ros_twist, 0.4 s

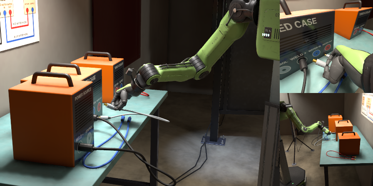R 482 -482 67, 58 -1 -82, -20 -97 -13, 0, tips 17 36 106, 19 54 108, 6 45 62, -10 43 55. Base. Camera 1367 856 588, -59 -77 -27, -80 60 1

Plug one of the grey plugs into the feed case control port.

twist: {linear: {x: 0.092, y: 0.103, z: 0.044}, angular: {x: 0.43, y: -0.04, z: -0.52}}
gripper: {position: 0.000}
thumb: {thumb_x: 0.000, thumb_y: 0.000, thumb_z: 0.000}
index: {index_x: 0.000, index_y: 0.000, index_z: 0.000}
middle: {middle_x: 0.000, middle_y: 0.000, middle_z: 0.000}
ring: {ring_x: 0.000, ring_y: 0.000, ring_z: 0.000}
cmd_vel: {linear: {x: 0.000, y: 0.000}, angular: {z: 0.000}}
